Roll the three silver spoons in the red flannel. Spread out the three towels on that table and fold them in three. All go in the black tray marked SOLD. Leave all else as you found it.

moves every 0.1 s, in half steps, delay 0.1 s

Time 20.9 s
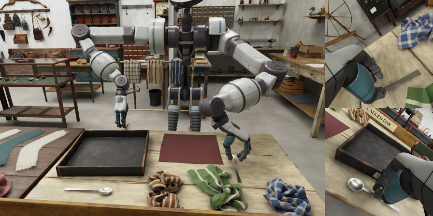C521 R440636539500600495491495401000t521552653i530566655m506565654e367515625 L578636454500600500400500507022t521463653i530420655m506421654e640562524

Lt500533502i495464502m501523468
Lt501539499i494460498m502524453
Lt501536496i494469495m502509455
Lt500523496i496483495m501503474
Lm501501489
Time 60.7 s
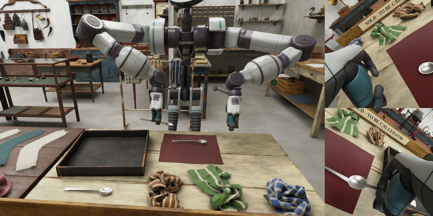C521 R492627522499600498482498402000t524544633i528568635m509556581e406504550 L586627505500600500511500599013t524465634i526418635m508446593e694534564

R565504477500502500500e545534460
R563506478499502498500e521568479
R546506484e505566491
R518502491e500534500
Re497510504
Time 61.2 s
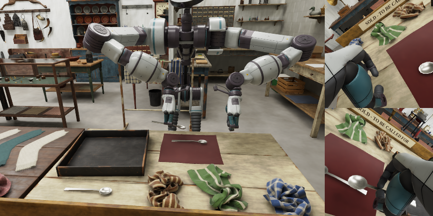C521 R509628516500600499480499402000t524544633i528568635m509556581e416515540 L586628505499600500511500599013t524465634i526418635m508446593e694534564

R500498500
hold
hold
B500504500
B500511500
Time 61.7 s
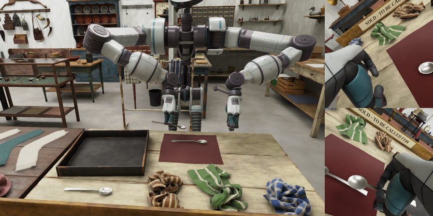C521 R510628515500600498480498402000t524544633i528568635m509556581e416516540 L586628505499600500511500599013t524465634i526418635m508446593e694533564

B500518500
R506498499501502502500 L506502499500500500500 B500524500
R506500499 B500529500
B500532500
B500533501
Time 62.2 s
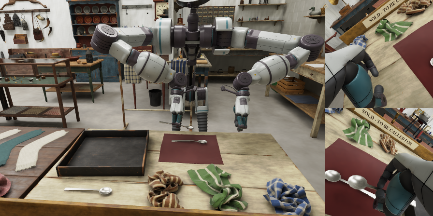C521 R522628514500600499479498402000t524544633i528568635m509556581e426516539 L598628503500600500511500599013t524465634i526418635m508446593e704533563

B500532501
B500528500
B500523500
B500517500
B500510500
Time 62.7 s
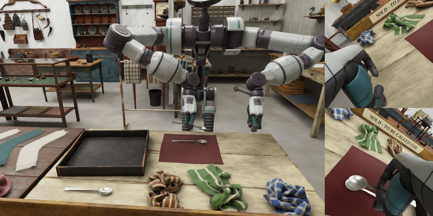C521 R537628513499600498480498402000t524544633i528568635m509556581e442516537 L614628502500600500510500599013t524465634i526418635m508446593e720533562

hold
hold
B500500500
R499514503502500499500t501503500i500497499e496518497 L498510501e505542515
R503534505e496542491 L502524495e511594532
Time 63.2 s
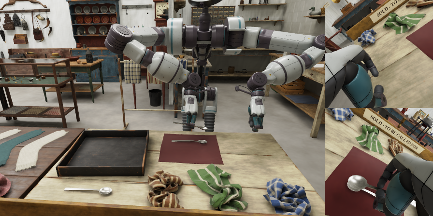C521 R538628512500600498479498402000t524544633i528568635m509556581e445516537 L614627502500600500511500599013t524465634i526418635m508446593e723533561

R503550505503500501500e497560484 L505544496e512624539
R502548499e497558484 L504554503500500500500e509630542
R499544498e497554484 L502554508e505624542
R498530496497500499500e494546487 L501536502e501614539
R500514496e494530492 L501516497e497598535
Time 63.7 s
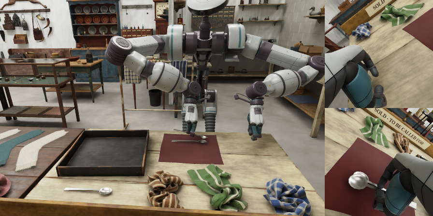C521 R539641513500600500480500402000t525544634i528567635m509556581e444530533 L615641503500600502511498599013t524465634i526418635m508446593e725563570

R500500496498500501500 L500500496e494568529
R500494496498500501500 L500496496497500499500e497530517
Le498508505
hold
hold
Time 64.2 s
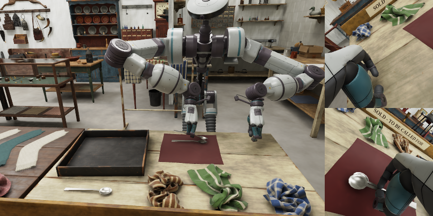C521 R539642512500600498480498402000t525544634i528567635m509556581e443533532 L615641502500600500511500599013t524465634i526418635m508446593e724578576

R496502497
R495500494 L501500502
R493498490502502499500
R489498487
R489498487
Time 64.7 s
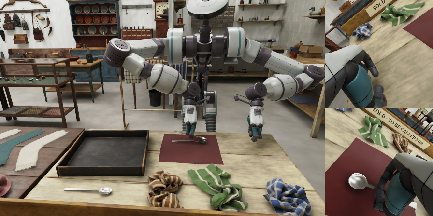C521 R538642511500600499479499402000t525544634i528567635m509556581e442533533 L615641502500600500511500599013t524465634i526418635m508446593e724578576

R492498488500502500500
R493498490
R493498490
hold
hold
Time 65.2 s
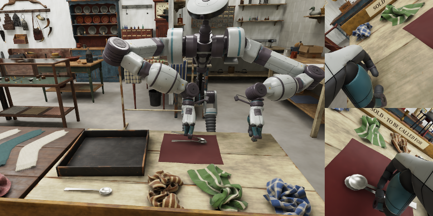C521 R535641508500600499478499402000t525544634i528567635m509556581e440531534 L615641502500600500511500599013t524465634i526418635m508446593e724578576

hold
R502502499
R504506498t501504498
R504508498
R502508499
R502506499
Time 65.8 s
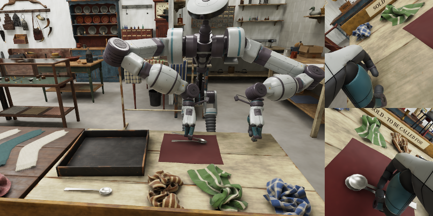C521 R536642507500600499478499403000t525544634i528567635m509556581e441532534 L615641502500600500511500599013t524465634i526418635m508446593e724578576

R500508500
R500508500
R500508500
R500510500
R500510500503500501500
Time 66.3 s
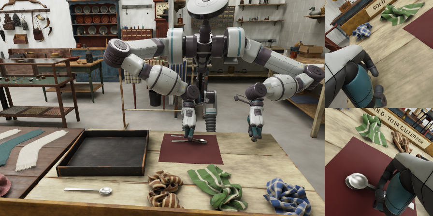C521 R536644507500600499478499403000t525544634i528567635m509556581e441533534 L615641502500600500511500599013t524465634i526418635m508446593e724578576

R500508500
R500508500500500500500
R500508500
R500506500
hold
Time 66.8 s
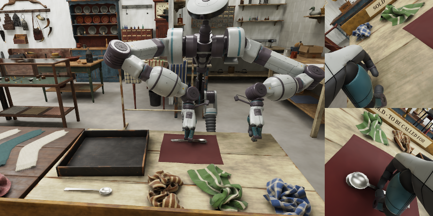C521 R536646507500600500478500403000t525544634i527568635m509556581e442535533 L615641502500600500511500599013t524465634i526418635m508446593e724578576

hold
hold
Rt500503499
Rt500501500i500499500
Rt500499500i500501500
hold
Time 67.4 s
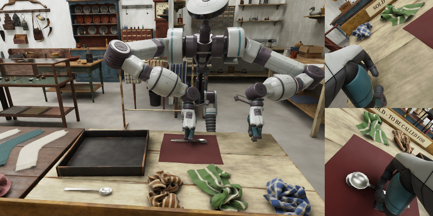C521 R536646507500600500478500403000t525544634i527568636m509556581e442535533 L615641502500600500511500599013t524465634i526418635m508446593e724578576

R500502500t500499500i500501500
Rt500498500i500501500
Rt500496500i499503500
Rt500493500i499509500m500499503
Rt500492500i499511500m500499507
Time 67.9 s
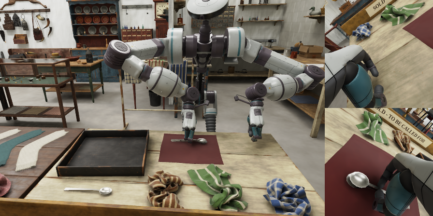C521 R536647507500600500478500403000t525542634i527570636m509556581e442535533 L615641502500600500511500599013t524465634i526418635m508446593e724578576

Rt500495500m500499509
Rm500500507
Rm500500505
Rm500500503
hold
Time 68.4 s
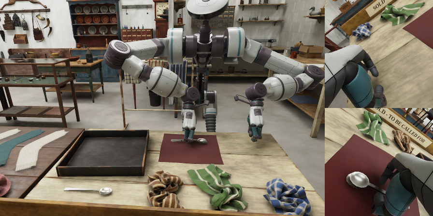C521 R536647507500600500478500403012t525535633i526581636m509554591e442535533 L615641502500600500511500599013t524465634i526418635m508446593e724578576

hold
hold
Rm500500501
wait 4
R500496500
R500490500
R500480500
R498472501
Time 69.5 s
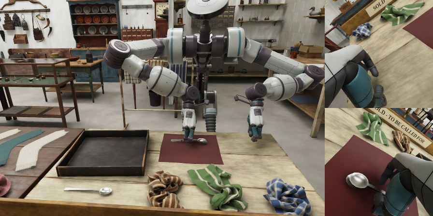C521 R536645507500600500478500403012t525535633i526581636m509554593e442534533 L615641502500600500511500599013t524465634i526418635m508446593e724578576

R498466501
R498464501
R499464498
R496466497
R488466497
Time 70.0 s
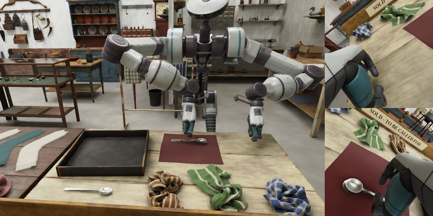C521 R535637507500600500478500403012t525535633i526581636m509554593e440528535 L615641502500600500511500599013t524465634i526418635m508446593e724578576

R473466495500498500500
R453464490500496500500
R435464485500496500500
R422462480500496500500
R414462479500494500500
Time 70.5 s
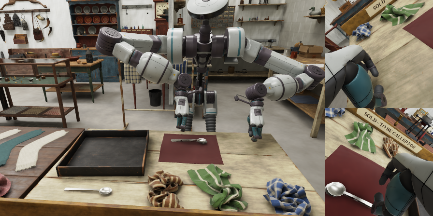C521 R523626505500600500480500402012t525535633i526581636m509554593e429519545 L615641502500600500511500599013t524465634i526418635m508446593e724578576

R414466479500494500500
R420468481500494500500
R431472482e453492576
R446478486500496500500e467496560
R469490491e480498536
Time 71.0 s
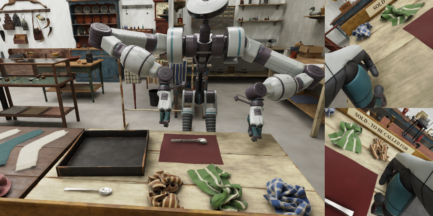C521 R503617500500600499485499401012t525535633i526581636m509554593e412513570 L615641502500600500511500599013t524465634i526418635m508446593e724578576

Re491506513
R501496497
hold
hold
hold
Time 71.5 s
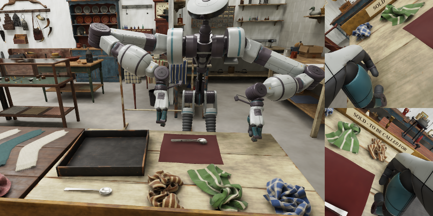C521 R500617499500600500486500401012t525535633i526581636m509554593e410513574 L615641502500600500511500599013t524465634i526418635m508446593e724578576

hold
R498500501
R496500500502502499500
R490500498
R485500496500502500500
R479500494499504498500
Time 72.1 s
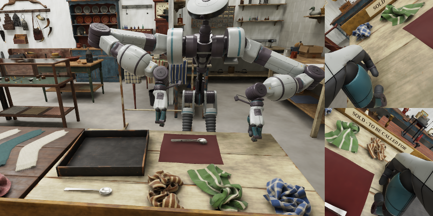C521 R498617499500600500485500401012t525535633i526581636m509554593e410513575 L615641502500600500511500599013t524465634i526418635m508446593e724578576

R475498494501506497500e490496520
R471498494501506497500e489494523
R466498494501506497500e490496525
R463498493500506496500e486494531
R460502495500508496500e483498535
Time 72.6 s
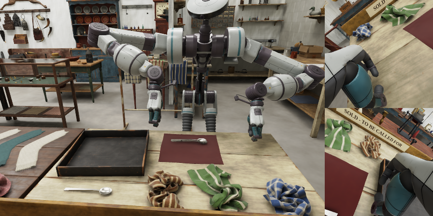C521 R492616497503600500481501402012t525535633i526581636m509554593e407513581 L615641502500600500511500599013t524465634i526418635m508446593e724578576

R455500495499508494500e483504542
R453498494499508494500e482504545
R450498493501510493500e482506545
R446500495500512491500e484504545
R445504496499512489500e482512551
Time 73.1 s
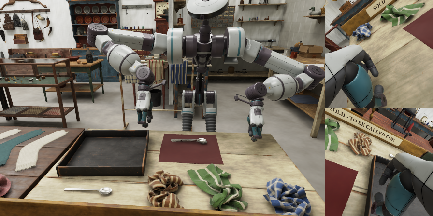C521 R478616496510600500472503404012t525535633i526581636m509554593e403514592 L615641502500600500511500599013t524465634i526418635m508446593e724578576

R445500498497510490500e483516553
R442500499497510488500e482516560
R440504500496512487500e483520562
R442506499497514486500e485528556
R442506499497514484500e488532557
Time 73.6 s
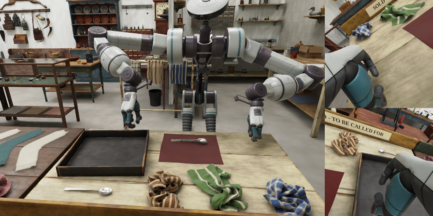C521 R463617495521598496462504407012t525535633i526581636m509554593e398518607 L615641502500600500511500599013t524465634i526418635m508446593e724578576

R443510501494512483500e487534564
R445512502493512481500e490542563
R447512501492512479500e494544561
R450518502492514479500
R453518500490514478500
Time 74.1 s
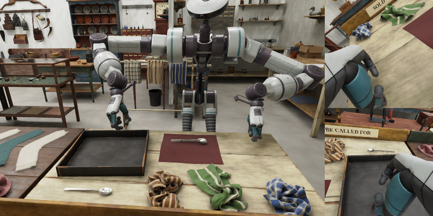C521 R449619495537592487453507412012t525535633i526581636m509554593e395528623 L615641502500600500511500599013t524465634i526418635m508446593e724578576

R456522501488512479500e501566557
R459522498487512477500e507572555
R461522492488512479500e507574546
R463520487486512480500e510578539
R462524485486512485500e513578531
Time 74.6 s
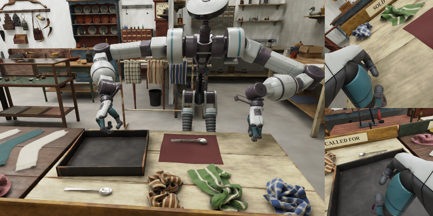C521 R438624493552581472445507417012t525535633i526581636m509554593e396545637 L615641502500600500511500599013t524465634i526418635m508446593e724578576

R462524481488510490500e513572523
R462518476490508494500e515570513
R462514472491506495500e516568506
R460512468491506500500e515564499
R459510466493506503500e515560490
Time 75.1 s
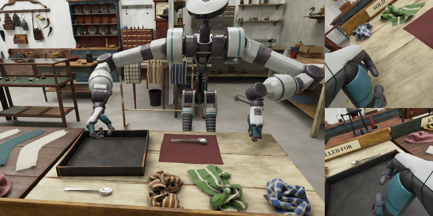C521 R428629487556573461439504421012t525535633i526581636m509554593e399563641 L615641502500600500511500599013t524465634i526418635m508446593e724578576

R460508464495504504500e515556486
R464506462496502506500e516552479
R467508460496502506500e516550474
R471506459496502506500e516548470
R475508457496500506500e517546467
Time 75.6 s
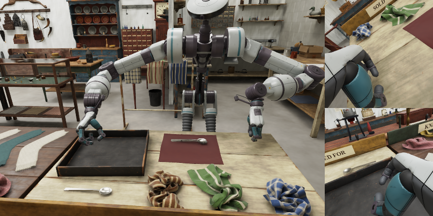C521 R418631476552574457437498422012t525535633i526581636m509554593e403577636 L615641502500600500511500599013t524465634i526418635m508446593e724578576

R480504454496500506500e517542463
R485504452498500505500e519540457
R492504451498498505500e519538453
R496500446498496505500e519534448
R502500445498496505500e520532446
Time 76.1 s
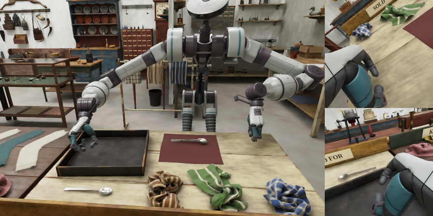C521 R413632464549575456439494421012t525535633i526581636m509554593e408588625 L615641502500600500511500599013t524465634i526418635m508446593e724578576

R506496444497494504500
R510494442498494505500
R515490439498492505500
R519488439498492505500
R523484438496492506500
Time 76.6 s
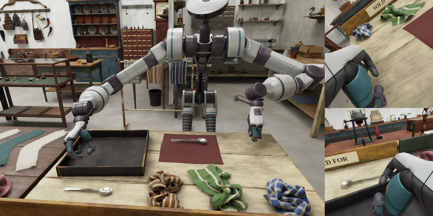C521 R416630448549577458445490417012t525535633i526581636m509554593e413595609 L615641502500600500511500599013t524465634i526418635m508446593e724578576

R525480437496490506500
R529476437496490506500
R532472438496490506500
R535472439497490508500e520490435
R536468440497488508500e518484436
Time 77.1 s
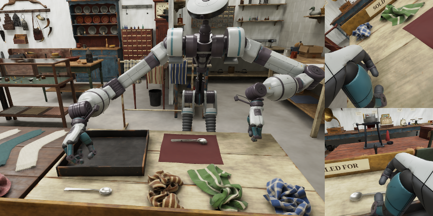C521 R423624431549578461454485412012t525535633i526581636m509554593e420597591 L615641502500600500511500599013t524465634i526418635m508446593e724578576

R537466444499488507500e519484438
R537468449500488509500e519482442
R539468452498488510500e518478445
R539472457501488511500e516472450
R538476464503488514500e511470455
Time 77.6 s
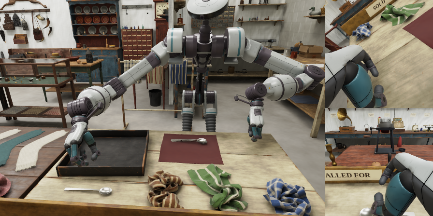C521 R433616416546582466466481408012t525535633i526581636m509554593e424592574 L615641502500600500511500599013t524465634i526418635m508446593e724578576

R533482471505488515500e508468461
R528488480506490517500e503464465
R523494487509490518500e499462471
R517500494509490518500e496460478
R508508498509492518500e494462483
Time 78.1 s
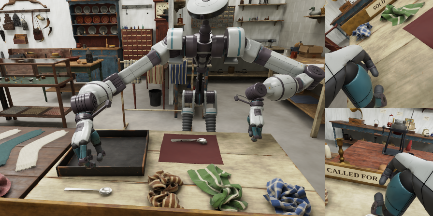C521 R441613410536590476479483404012t525535633i526581636m509554593e426582563 L615641502500600500511500599013t524465634i526418635m508446593e724578576

R501508502510494520500e493462486
R496512506511494519500e492466488
R493510508511496517500e493468490
R491510509510496515500e494470492
R488508508510496515500e494470492
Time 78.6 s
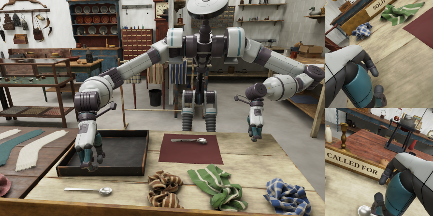C521 R440616412521597486486489402012t525535633i526581636m509554593e424573560 L615641502500600500511500599013t524465634i526418635m508446593e724578576

R485510510509498514500e495474494
R485506510508498512500e494474496
R484504508506498513500e496476495
R485508510506498513500e496480495
R486504507507500510500e497482495
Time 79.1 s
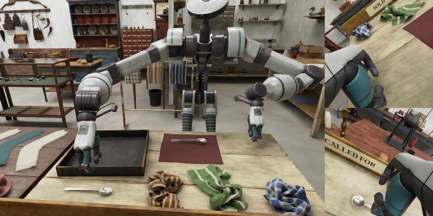C521 R435619415509599494489495401012t525535633i526581636m509554593e423566558 L615641502500600500511500599013t524465634i526418635m508446593e724578576

R486504507506500508500e496484497
R487504506503498507500e496486497
R489500505503500507500e497486499
R490502507504500505500e499490498
R492504506503500505500e497494499
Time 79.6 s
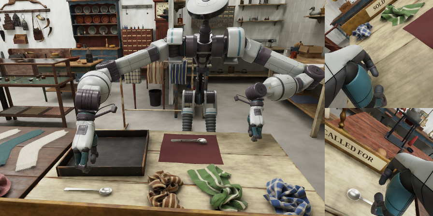C521 R431620417502600499490499401012t525535633i526581636m509554593e422562558 L615641502500600500511500599013t524465634i526418635m508446593e724578576

R494500501502500504500e499492498
R498502501
hold
hold
hold
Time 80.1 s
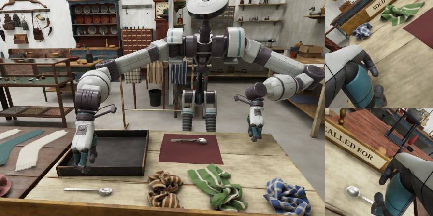C521 R430620418500600500490500401012t525535633i526581636m509554593e422560557 L615641502500600500511500599013t524465634i526418635m508446593e724578576

R498516501i500499500
R500534500t500501499i500499499
R499550498t500503499i500497499m500500497
R499554498t499500500i500499500m499500500
R500558500t500501500i500498500m500500499
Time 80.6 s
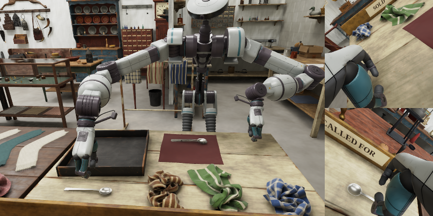C521 R430628417500600500490500401010t525536633i526579635m509554592e423563557 L615641502500600500511500599013t524465634i526418635m508446593e724578576

R502556499t500502499i500497499m500500496
R499548498t500499500i499500500m500500501
R498542501t500500501i500501500
R500532500t500500501m500500503
R500526500e505504497
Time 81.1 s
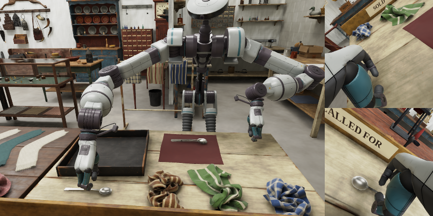C521 R430641417500600500490500401009t524536633i526579635m508554592e426569556 L615641502500600500511500599013t524465634i526418635m508446593e724578576

R500522500
R500518500
R500520500
R500516500
R500514500
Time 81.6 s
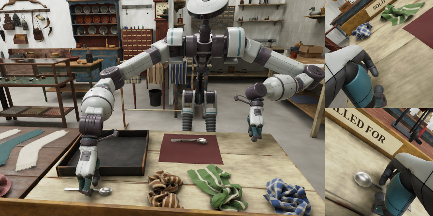C521 R430647417500600500490500401009t524537633i526579635m509554593e427571555 L615641502500600500511500599013t524465634i526418635m508446593e724578576

R500512500
R500510500
R500510500
Ri500501501
hold
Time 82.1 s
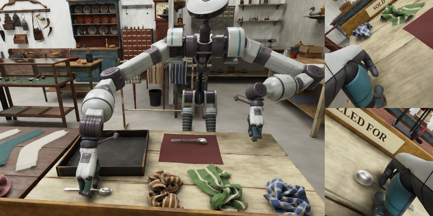C521 R430649417500600500490500401009t524537633i526579634m509554593e428572555 L615641502500600500511500599013t524465634i526418635m508446593e724578576

hold
Rt500504500i500498501
R500504500t500505500i500497501
Ri500496501
R500502500t500503500i500496501
R500502500i500496501
Rt499502500i500496501
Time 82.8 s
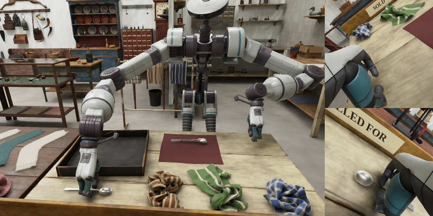C521 R430649417500600500490500401002t525542633i527575635m509554593e428572555 L615641502500600500511500599013t524465634i526418635m508446593e724578576

Rt500503500i501496500
Rt500504500i501495500
Rt500504500i500495500
Rt500500499i500499500
Rt500502498i500498498m500500497
Rm500499496
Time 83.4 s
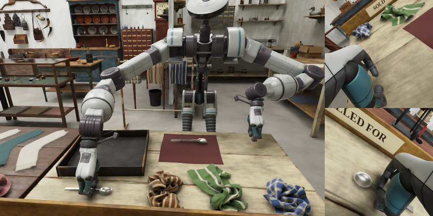C521 R430648417500600500490500401000t524545634i527569636m509554593e428572555 L615641502500600500511500599013t524465634i526418635m508446593e724578576

Rt501504499i501497499
Rm500500496
Rm500500496
Ri500497499m500500496
Rm500500496
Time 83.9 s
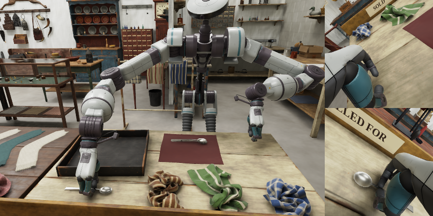C521 R430648417500600500490500401000t524545633i528569635m509554587e428572555 L615641502500600500511500599013t524465634i526418635m508446593e724578576

hold
hold
Rm500501498
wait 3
R500498500
R500492500
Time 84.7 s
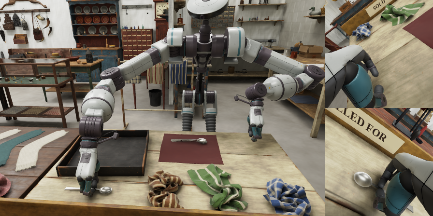C521 R430648417500600500490500401000t524545633i527569635m509555581e428572555 L615641502500600500511500599013t524465634i526418635m508446593e724578576

R500486500
R500484500
R500482500
R500482500
R500480500
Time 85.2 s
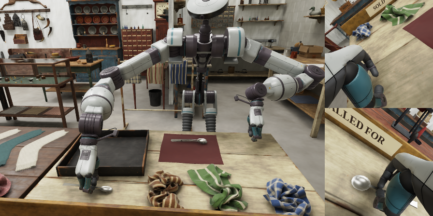C521 R430645417500600500490500400000t524546633i527568635m509555581e427571555 L615641502500600500511500599013t524465634i526418635m508446593e724578576

R500480500
R500480500
R502480499
R502480499
R501480502
